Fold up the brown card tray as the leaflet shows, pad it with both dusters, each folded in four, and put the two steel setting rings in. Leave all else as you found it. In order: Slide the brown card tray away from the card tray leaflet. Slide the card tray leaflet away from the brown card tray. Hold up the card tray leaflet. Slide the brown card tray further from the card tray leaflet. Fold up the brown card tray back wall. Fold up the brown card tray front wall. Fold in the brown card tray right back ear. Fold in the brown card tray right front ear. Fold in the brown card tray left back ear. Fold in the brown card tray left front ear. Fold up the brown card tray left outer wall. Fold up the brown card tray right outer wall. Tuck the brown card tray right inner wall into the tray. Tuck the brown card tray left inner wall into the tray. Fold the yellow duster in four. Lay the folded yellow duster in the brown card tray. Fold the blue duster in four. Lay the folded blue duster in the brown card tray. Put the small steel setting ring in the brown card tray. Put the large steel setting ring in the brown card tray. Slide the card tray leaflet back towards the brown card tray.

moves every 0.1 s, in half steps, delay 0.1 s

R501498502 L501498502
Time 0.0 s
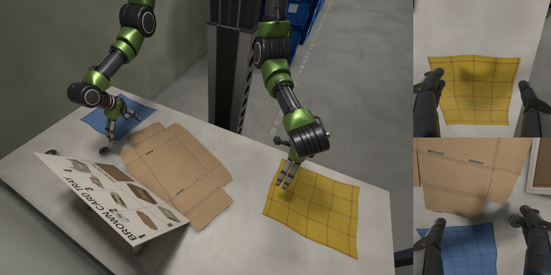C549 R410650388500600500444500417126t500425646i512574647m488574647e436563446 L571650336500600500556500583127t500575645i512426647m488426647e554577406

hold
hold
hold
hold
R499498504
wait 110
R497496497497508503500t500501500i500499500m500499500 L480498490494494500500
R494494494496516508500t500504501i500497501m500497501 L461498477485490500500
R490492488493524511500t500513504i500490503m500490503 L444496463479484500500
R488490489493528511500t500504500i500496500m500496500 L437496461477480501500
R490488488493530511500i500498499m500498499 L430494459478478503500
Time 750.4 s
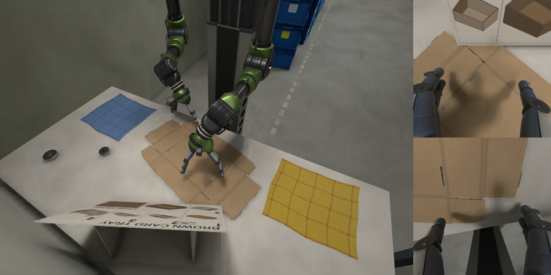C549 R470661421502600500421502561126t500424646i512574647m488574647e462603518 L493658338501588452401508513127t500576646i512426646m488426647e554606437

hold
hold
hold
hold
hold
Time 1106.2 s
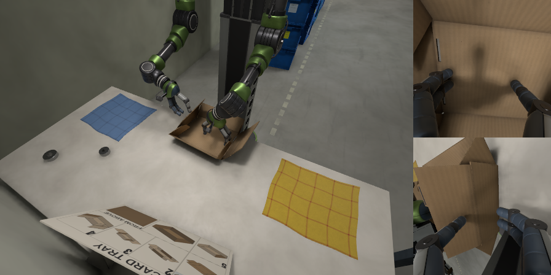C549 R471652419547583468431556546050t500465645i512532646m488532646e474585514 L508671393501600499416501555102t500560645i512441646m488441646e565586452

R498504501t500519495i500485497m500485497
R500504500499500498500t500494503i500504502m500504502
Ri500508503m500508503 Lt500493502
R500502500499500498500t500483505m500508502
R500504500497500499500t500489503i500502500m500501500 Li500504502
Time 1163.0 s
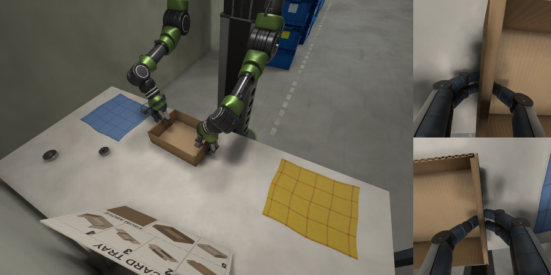C549 R445659408500600500417500556004t500489643i512510645m488510645e465581494 L497670374500600499417500556004t500510642i512489644m488489644e553580432

hold
L501508502499500496500
Lt500486493i500515493m500515494
hold
hold
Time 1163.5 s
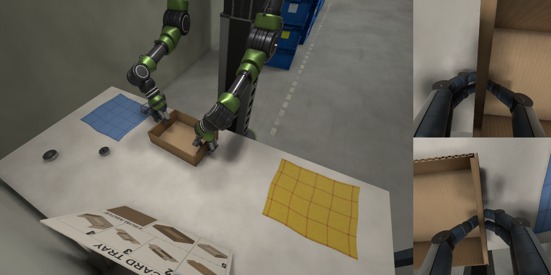C549 R445659408500600500417500556004t500489643i512510645m488510645e465581494 L497670374503600497417504556004t500509642i512489644m488489644e552580433

L501508502501500502500
L501506502503500503500t500489496i500512496m500511496
L501504502504500505500t500496499i500504499m500504499
L501502502504502505500t500501500i500499500m500499500
L501498502504502505500t500502500i500498500m500498500
L501494502t500500499i500501500m500501500
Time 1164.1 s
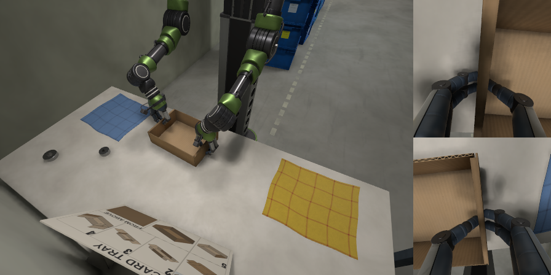C549 R445659408500600501417500556004t500489643i512510645m488510645e465581494 L497670374500600499417501556007t500511642i512487645m488487645e553580432

L501484502t500501500i500500499m500500499
L501476502501500502500t500502500i500498500m500498500
L501466502t500502500
L501460502t500502500i500498500m500498500
L501454502t500503501i500498500m500497500
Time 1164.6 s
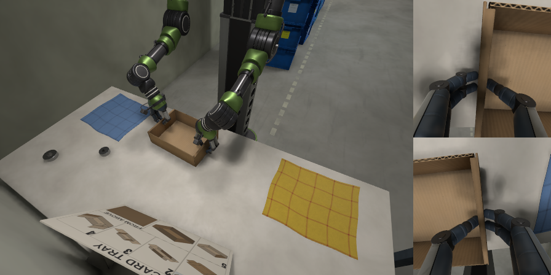C549 R445659408500600501417500556004t500489643i512510645m488510645e465581494 L497665374499600500418499557012t500514642i512485645m488485645e554581434

L503452503t500507502i500494501m500494501
L503450501t500508503m500494502
L503450501t500508502i500493502m500494502
L503448501t500506501i500495501m500495501
L503444501t500505500i500495500m500495500
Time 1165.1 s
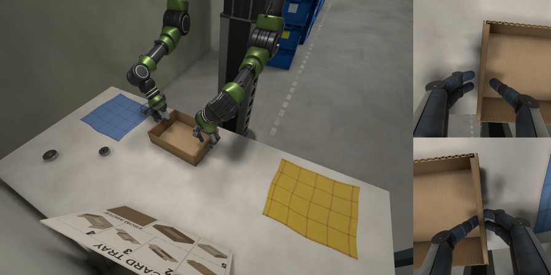C549 R445659408500600501417500556004t500489643i512510645m488510645e465581494 L497655374499600500417499556028t500523645i512478646m488478647e556582436

L503440501t500505500i500496500m500495500
L501442502m500497500
L501458502
hold
hold
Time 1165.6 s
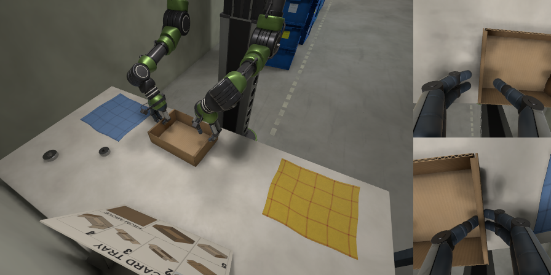C549 R445659408500600501417500556004t500489643i512510645m488510645e465581494 L497644374499600500417499556039t500528645i512473646m488473647e557583438

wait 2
Rt500516493i500485493 L501498502
R501500502t500512495i500489495m500488495 L501496502500498500500i500499500m500499500
R501498502t500504499i500496499m500496499 L503494503
Rt500499500i500501500m500501500 L504492505t500501500i500498500m500499500
R501496502t500498500i500502500m500502500 L504492505500498500500m500499500
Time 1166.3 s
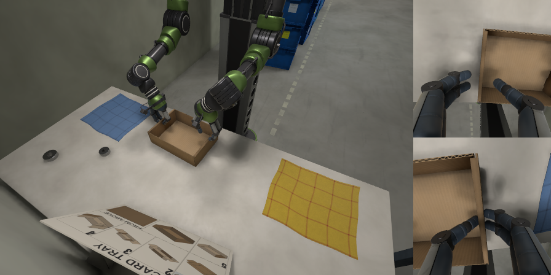C549 R445659408500600501417500556006t500488644i512511645m488511645e465581494 L497643374499600500417499556040t500529645i512472646m488472647e557583438

R501492502t500501499i500499499m500499499 L504492505
R501488502t500500499i500500499m500500499 L504490505500498500500
R501482502498498501500t500497500i500503500m500503500 L504490505500498500500t500501500m500499500
R501476504t500490501i500511501m500511501 L504490505500498500500
R501470504500496500500i500508501m500508501 L502490506500498500500i500499500
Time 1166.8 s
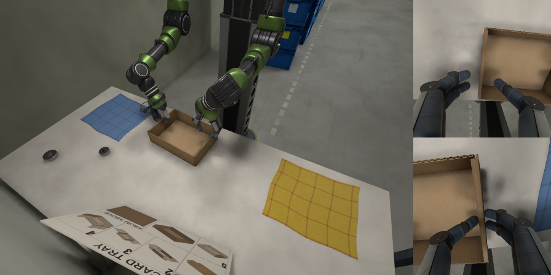C549 R445656408500600500417500555015t500483644i512515645m488515645e466581495 L498641375499600500416499555042t500530645i512471646m488471647e557583439

R501462502t500491501i500509501m500510501 L502490506500498500500
R501454502500496500500t500495501m500506501 L502490506500496500500
R503448501t500495501i500507501m500506501 L504492505
R503442501500496500500t500495500m500505500 L504492505t500501500m500499500
R501438502t500495500i500506500m500505500 L504492505
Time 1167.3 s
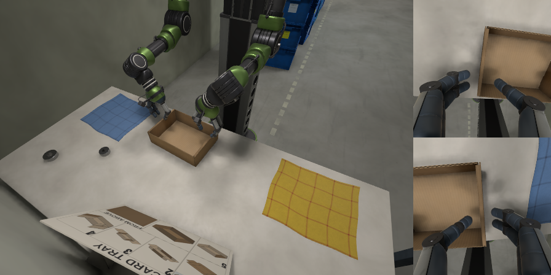C549 R445647408500600500415500553037t500472645i512526647m488526647e466582496 L498640375499600500415499553043t500530645i512471646m488471647e558583441

R500438500i500504500
R501456502500498500500 L501496504
R501476502
L501498502
hold
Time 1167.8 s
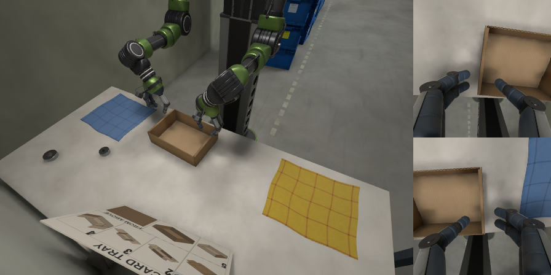C549 R445638408500600500414500552043t500469645i512530646m488529647e466582496 L498639376499600500415499553044t500531645i512471646m488470647e558583441

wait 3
L503498503
hold
hold
L501498502
hold
hold
B500502500
B501506500
